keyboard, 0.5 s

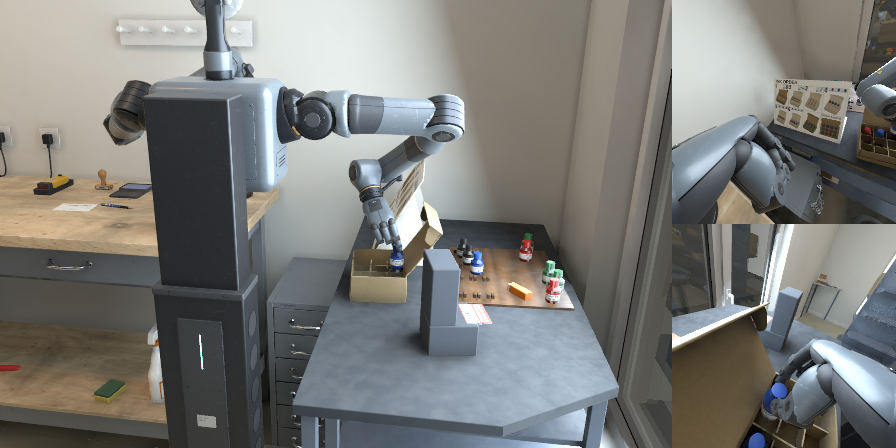R 159 590 1526, 35 94 -4, -1 -4 -100, 8, tips 17 28 123, 25 61 124, 6 45 64, -14 42 57. L -189 328 1803, 14 95 -29, -74 -9 -67, 0, tips 24 -44 80, 23 -47 124, 6 -44 75, -13 -40 67. Base. Camera 723, 0 33 94, 100 0 0

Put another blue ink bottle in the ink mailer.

R> a2 f53 s1 x8
